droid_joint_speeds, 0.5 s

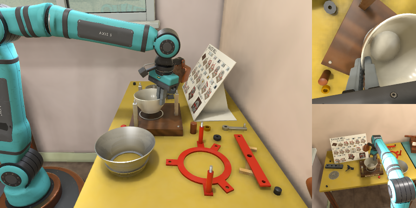R joints 56 5 97 6 84 -44, 428 -499 116, 3 14 -99, 23 96 15, 5. Base. Camera -187 -900 455, 74 51 -43, 56 -83 -2

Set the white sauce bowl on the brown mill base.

[0.00, 0.01, 0.06, 0.00, -0.07, -0.01, 1.00, 0.000, 0.000, 0.000]
